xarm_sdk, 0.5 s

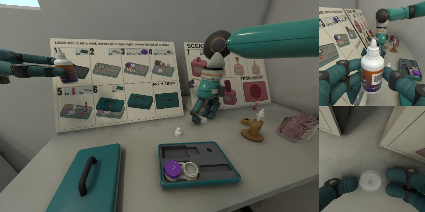R 474 -257 4, -1 0 -100, 39 -92 0, 35, tips 0 -27 130, 12 26 131, -12 25 130. L 501 131 184, 6 -98 -18, -100 -6 -1, 26, tips 0 22 145, 12 -21 146, -12 -21 146. Base. Head -14 26. Camera 194 -23 218, 87 -22 -44, -25 -97 0
right.set_servo_cartesian([474.0, -257.1, 4.2, -179.9, 0.3, 23.2])
right.set_gripper_position(238)
right.move_thumb(0.0, -26.9, 130.0)
right.move_index(11.5, 25.5, 130.9)
right.move_middle(-11.5, 25.4, 130.5)
left.set_servo_cartesian([500.9, 130.8, 184.0, -177.5, -79.3, -88.9])
left.set_gripper_position(173)
left.move_thumb(0.0, 21.8, 145.1)
left.move_index(11.5, -21.0, 146.3)
left.move_middle(-11.5, -20.9, 146.3)
base.move(0.0, 0.0, 0.0)
head.move(-14.2, 25.8)

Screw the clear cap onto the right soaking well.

right.set_servo_cartesian([473.9, -257.1, 4.3, -179.9, 0.3, 23.2])
right.set_gripper_position(139)
right.move_thumb(0.0, -20.9, 129.0)
right.move_index(11.5, 16.3, 130.3)
right.move_middle(-11.5, 16.5, 130.4)
left.set_servo_cartesian([500.9, 130.8, 183.9, -177.6, -79.3, -88.9])
left.set_gripper_position(75)
left.move_thumb(0.0, 9.4, 140.6)
left.move_index(11.5, -11.9, 143.3)
left.move_middle(-11.5, -10.2, 142.7)
head.move(-14.3, 25.7)
